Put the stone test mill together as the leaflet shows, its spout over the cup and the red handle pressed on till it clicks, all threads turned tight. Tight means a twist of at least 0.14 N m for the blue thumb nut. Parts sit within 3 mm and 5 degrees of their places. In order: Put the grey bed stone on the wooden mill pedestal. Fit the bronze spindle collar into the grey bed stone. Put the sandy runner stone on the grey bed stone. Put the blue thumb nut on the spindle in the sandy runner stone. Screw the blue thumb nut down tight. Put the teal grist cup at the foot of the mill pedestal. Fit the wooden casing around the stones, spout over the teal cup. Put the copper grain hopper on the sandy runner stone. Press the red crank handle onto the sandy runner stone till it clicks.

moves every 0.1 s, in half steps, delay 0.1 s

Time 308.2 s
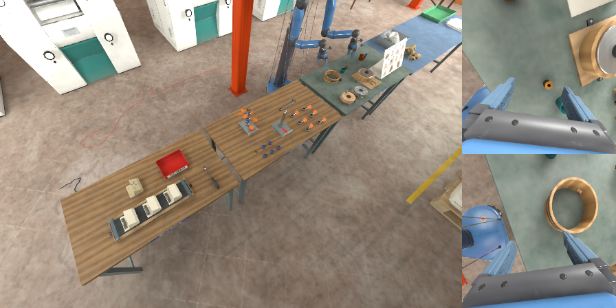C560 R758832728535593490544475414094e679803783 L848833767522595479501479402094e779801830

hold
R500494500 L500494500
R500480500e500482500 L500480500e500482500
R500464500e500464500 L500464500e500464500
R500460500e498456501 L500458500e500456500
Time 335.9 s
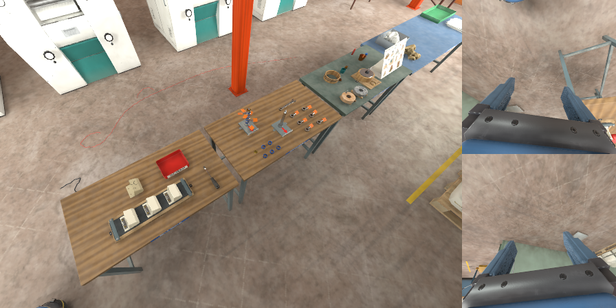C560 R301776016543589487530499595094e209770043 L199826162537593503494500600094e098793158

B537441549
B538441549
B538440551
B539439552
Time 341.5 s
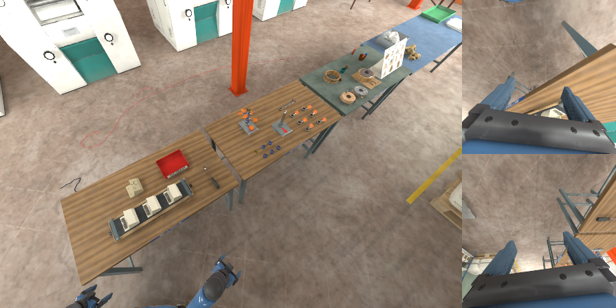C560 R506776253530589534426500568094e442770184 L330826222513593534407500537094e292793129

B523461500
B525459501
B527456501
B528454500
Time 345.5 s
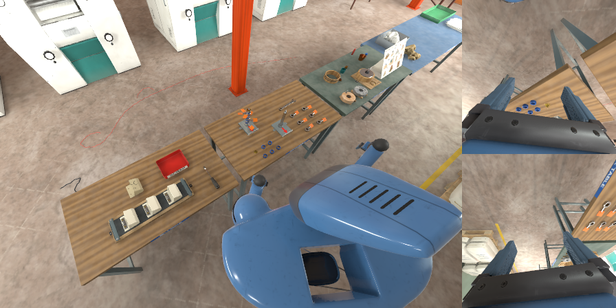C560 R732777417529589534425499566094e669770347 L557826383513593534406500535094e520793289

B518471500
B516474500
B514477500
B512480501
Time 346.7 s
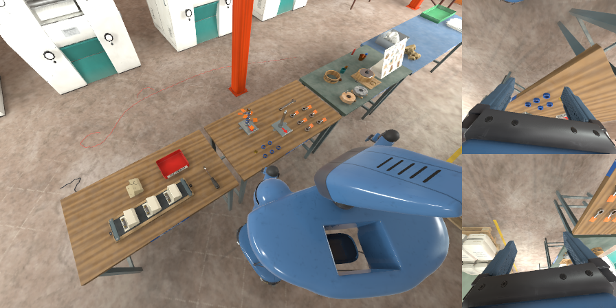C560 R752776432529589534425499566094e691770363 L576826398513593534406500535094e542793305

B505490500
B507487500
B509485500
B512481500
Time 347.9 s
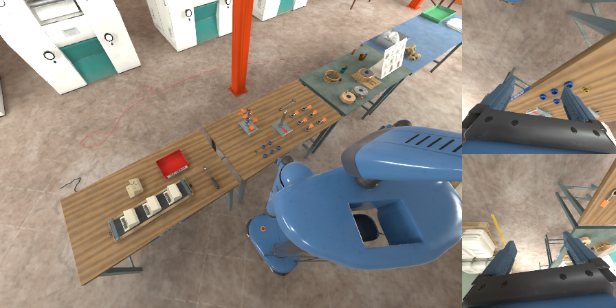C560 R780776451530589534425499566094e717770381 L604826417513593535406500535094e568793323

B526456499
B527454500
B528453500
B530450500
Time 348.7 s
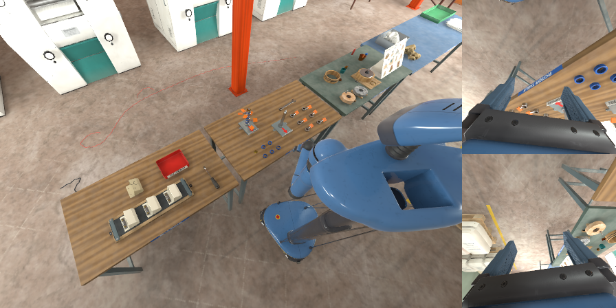C560 R821776480530589534425500566094e758770409 L646826446513593535406500535094e608793352

B535441500
B535440500
B536439500
B536438500
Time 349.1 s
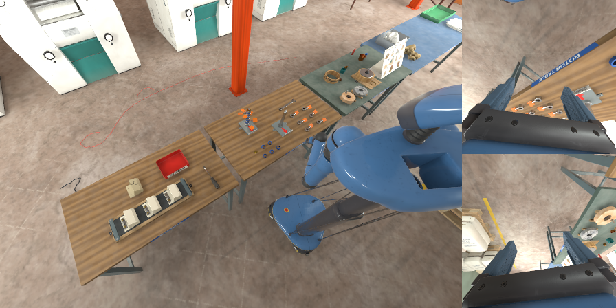C560 R847776497530589534425499567094e783770426 L671826464513593534406500535094e633793369

B537438500
B537437499
B538436499
B538435500
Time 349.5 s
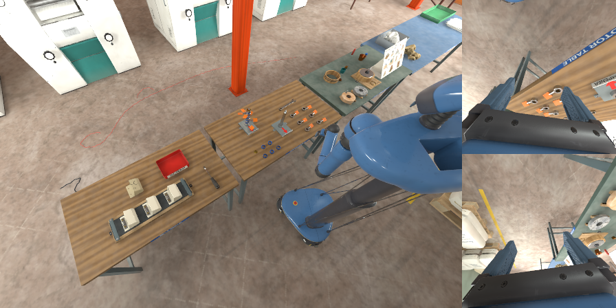C560 R874776516530589534425500567094e809770445 L698826482513593534407500536094e660793388

B538436500
B538436500
B538436500
B538436500
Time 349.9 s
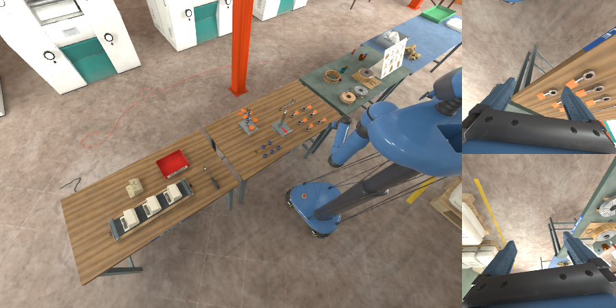C560 R901776535530589534425499567094e837770464 L725826502513593534407500536094e687793407

B537437500
B537438500
B536439500
B536440499
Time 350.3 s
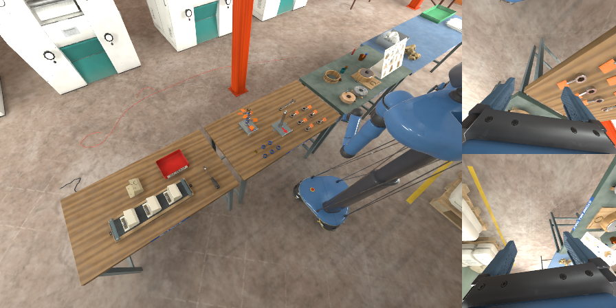C560 R928776554530589534425499567094e863770482 L752826520513593534407500536094e714793426

B535441499
B534442500
B533443500
B533445500
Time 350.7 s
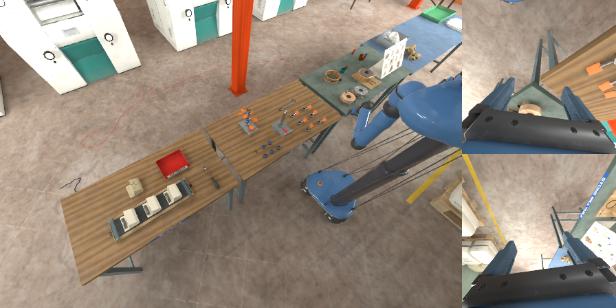C560 R953776571530589534425499567094e889770500 L777826538513593534407500536094e739793443

B532447500
B530449500
B529451500
B528453500
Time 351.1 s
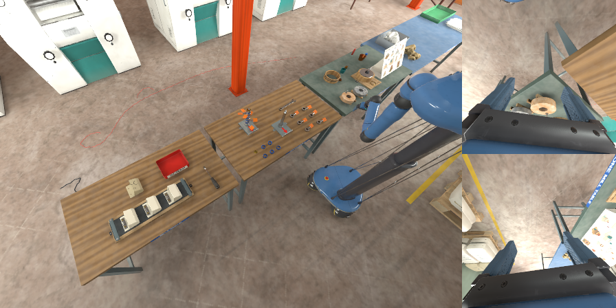C560 R976777587530589534426499567094e912770516 L800826553513593534407500536094e762793459

B526455500
B525457500
B524460500
B522463500
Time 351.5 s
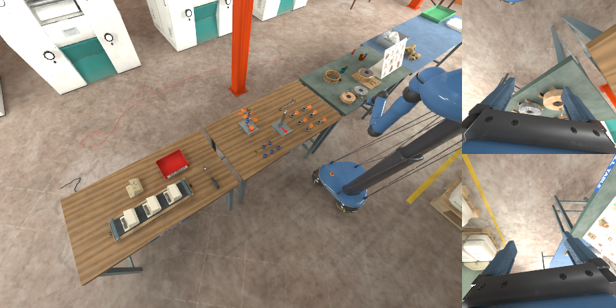C560 R995777599530589534426499567094e931770529 L819826566513593534407500536094e781793473

B520466500
B519468500
B517471499
B515474499
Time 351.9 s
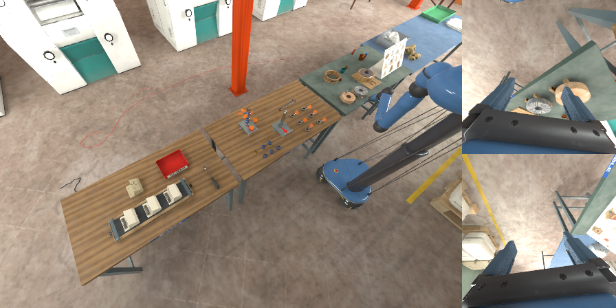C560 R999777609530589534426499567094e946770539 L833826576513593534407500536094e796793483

B514477500
B512480501
B510483500
B508486500
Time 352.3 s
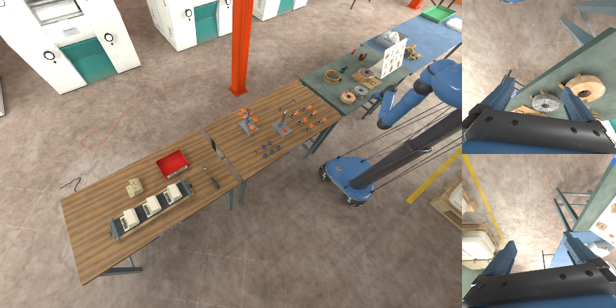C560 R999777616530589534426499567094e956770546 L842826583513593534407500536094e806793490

B506489500
B504493500
B503496500
hold
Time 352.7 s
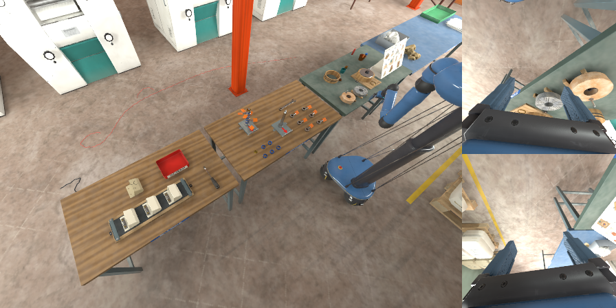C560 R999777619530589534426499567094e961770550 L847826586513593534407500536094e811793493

hold
hold
hold
hold
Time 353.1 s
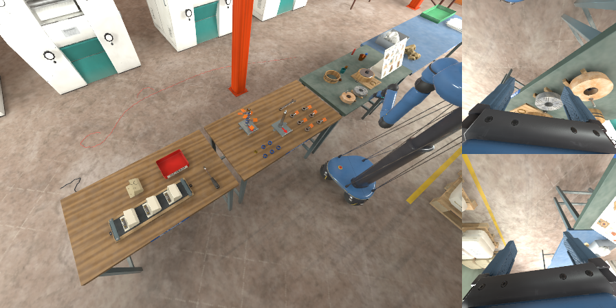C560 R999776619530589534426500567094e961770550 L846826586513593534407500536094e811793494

hold
B500499501
B502495504
B504489510
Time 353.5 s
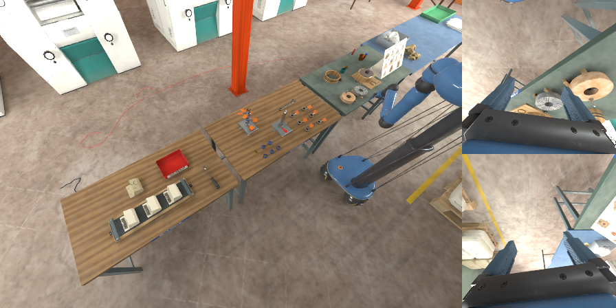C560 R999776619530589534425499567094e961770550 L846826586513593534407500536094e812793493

B506483517
B508477522
B511470527
B513465533
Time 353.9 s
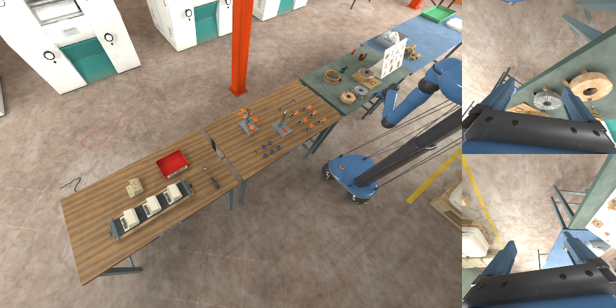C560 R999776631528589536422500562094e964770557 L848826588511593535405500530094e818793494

B515460538
B517455542
B519451547
B521447551
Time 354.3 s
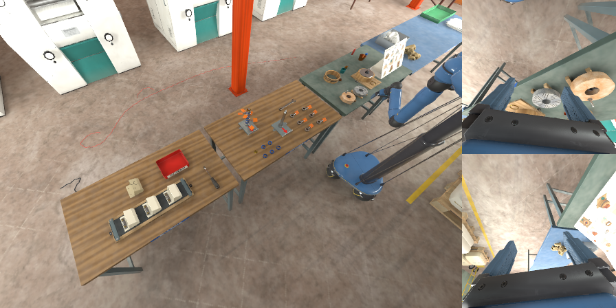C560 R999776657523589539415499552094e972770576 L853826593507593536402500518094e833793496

B523444554
B524441557
B525438560
B526436561
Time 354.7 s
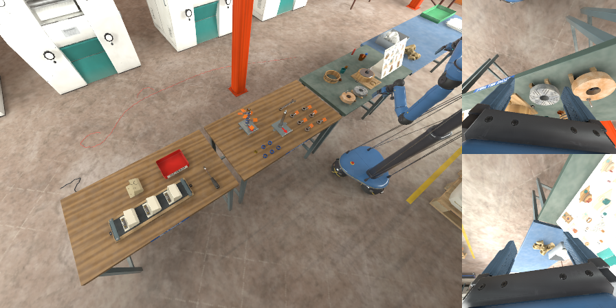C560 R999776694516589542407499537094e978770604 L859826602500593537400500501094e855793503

B527435563
B526435563
B526434564
B527435563
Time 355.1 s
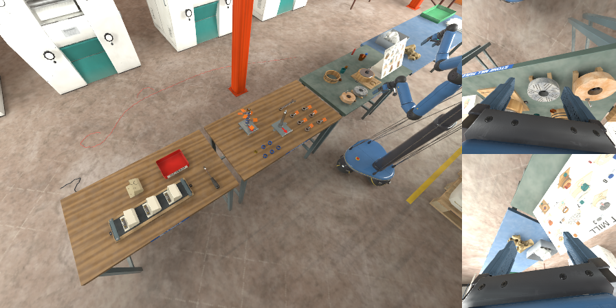C560 R996776733508589544402499518094e980770638 L863826613493593536402500482094e878793515

B527436562
B525437560
B524439558
B523442555
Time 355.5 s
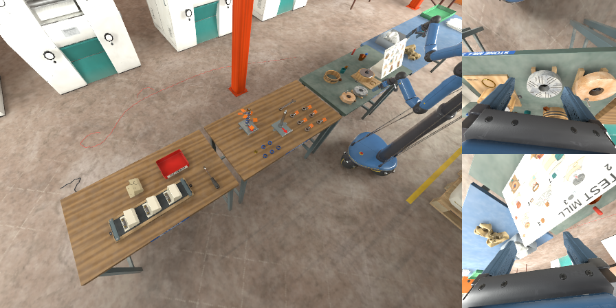C560 R973777768499589545400499499094e974770672 L865826625486593534407500464094e899793531

B522445553
B520449549
B518454545
B516458541
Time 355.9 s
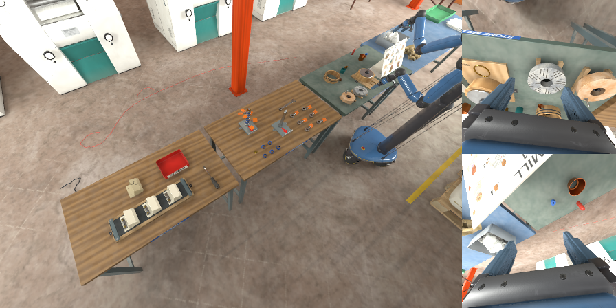C560 R949777793492589544401499483094e965770699 L865826635481593531414499449094e913793548

B514463536
B512468530
B509474525
B507479520
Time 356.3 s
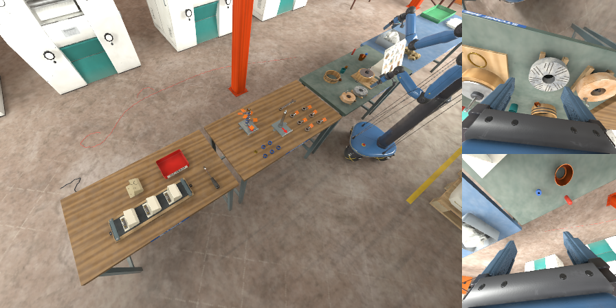C560 R930777807488589543404499473094e956770716 L863826641478593529420500440094e922793560

B505485514
B503492507
hold
hold
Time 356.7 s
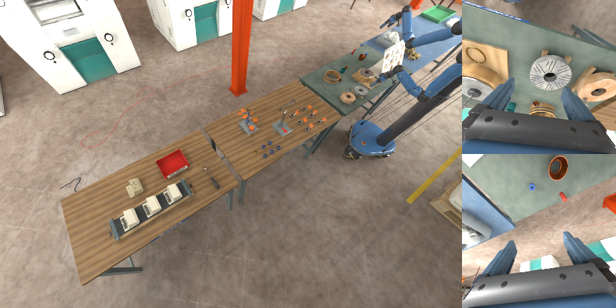C560 R924777812486589543405499470094e952770723 L863826643477593528422499438094e925793566

E499500
E486499
E459498
E426497
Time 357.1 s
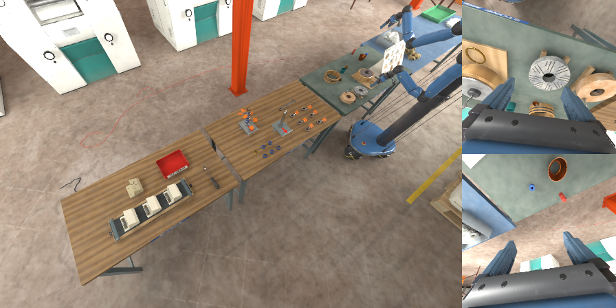C560 R924776810486589543405500470094e952770723 L863826642477593529422500438094e925793565

E401496
E393496
E405496
E435497
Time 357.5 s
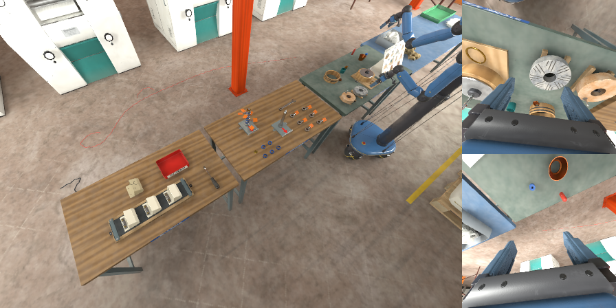C560 R924777811486589543405499470094e952770723 L863826643477593528422500438094e925793566

hold
hold
hold
hold
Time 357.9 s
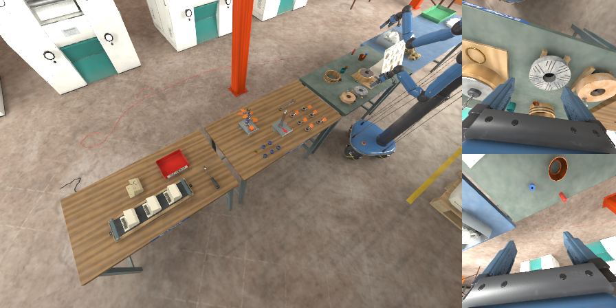C560 R924776811486589543405499470094e952770723 L863826642477593529422500438094e925793566

hold
hold
L483508500494498495460
L467518502487498489460
L453530507482496486460
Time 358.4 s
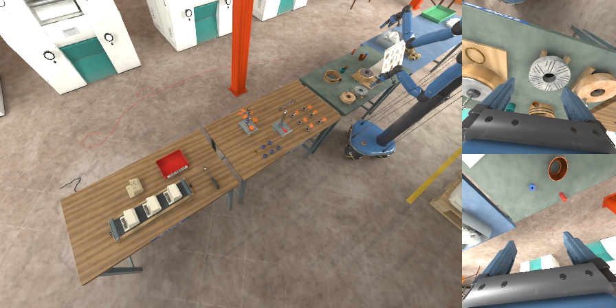C560 R924776811486589543405499470094e952770723 L862827642478594527422500437094e923793567

L447540509477494482500
L449546515476494481460
L459550518479494481460
L477548512483496483460
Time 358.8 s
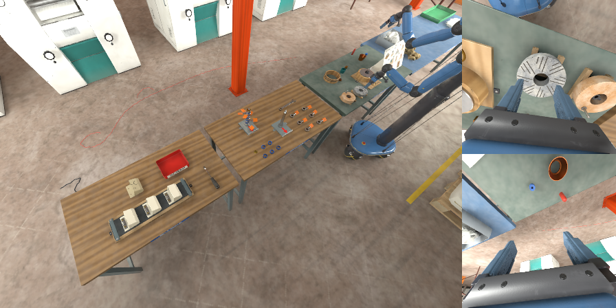C560 R924776811486589543405499470094e952770723 L851836645490599511424500435054e911792581

L491540504486498488468
L497522500492498493500
hold
L502500499
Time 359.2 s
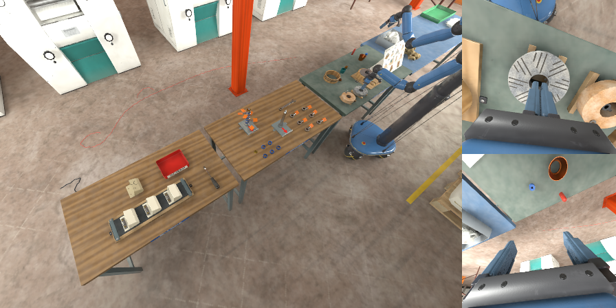C560 R924776811486589543405500470094e952770723 L847844646500600500426500433006e903789589

hold
hold
hold
L500518500
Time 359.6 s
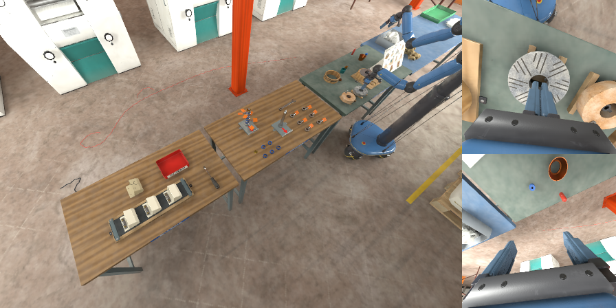C560 R924776811486589543405499470094e952770723 L847844646500600500426500433006e903789589

L501536502500500500518
L500534500
L500522500
L500510500
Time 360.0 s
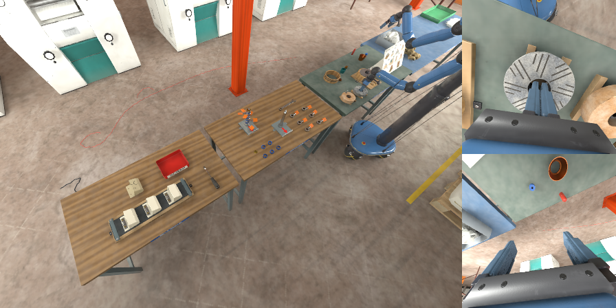C560 R924776811486589543405499470094e952770723 L847851646500600500426500433006e903789589

L500502500
hold
hold
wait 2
L502476503501502502500
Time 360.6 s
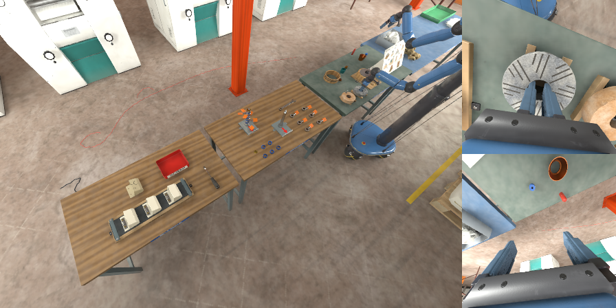C560 R924776811486589543405499470094e952770723 L847851646500600500426500433017e903789589

L504450512501504502500
L508434538501508502500
L515436564500510500500
L519438583500512500500
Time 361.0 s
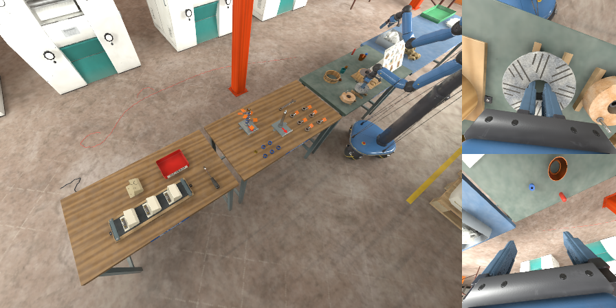C560 R923776811486589543405500470094e952770723 L849843652500600500423500436017e902788591

L520440592500514500500
L517440594500514500500
L515438591500514500500
L515434588501514502500
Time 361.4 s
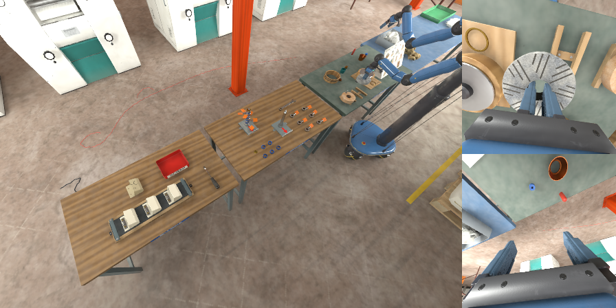C560 R924777811486589543405500470094e952770723 L853831672500600499417500444017e898782604

L518434586501514502500
L529436583503514500500
L541438579502514499500
L558446572500514500500
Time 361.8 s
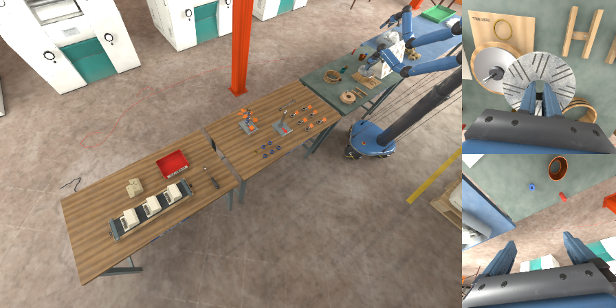C560 R923776811486589543405500470094e952770723 L858818691500600500412500453017e895772619

L571456567501514502500
L581476557500514500500
L582492547500514500500
L564516530500512500500
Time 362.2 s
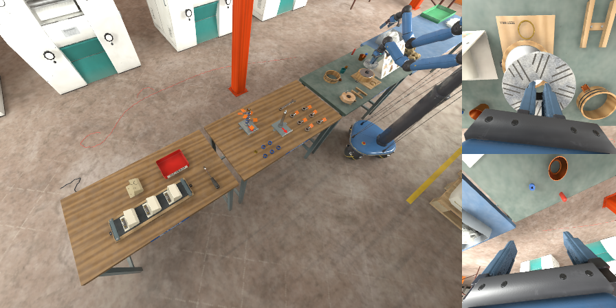C560 R924777811486589543405500470094e952770723 L876812706500600499406499465017e901764631

L539534516503508500500
L516544505502504499500
L504544499
L499522498
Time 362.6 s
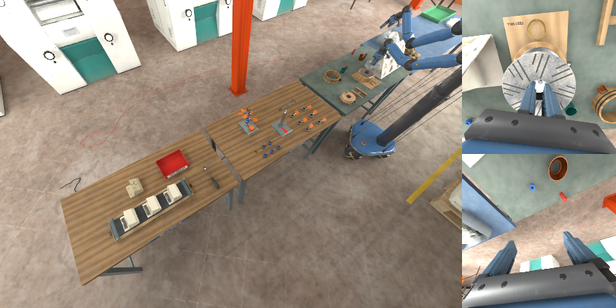C560 R924777811486589543405499470094e952770723 L881821709500600500405500468017e904764632

L500502497
hold
hold
hold
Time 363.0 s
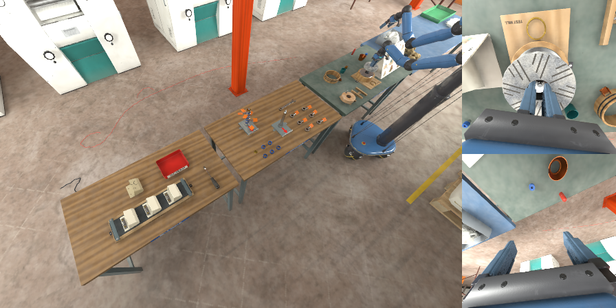C560 R924777811486589543405500470094e952770723 L881824709500600500405500468017e904764632

hold
L499494498
hold
hold
hold
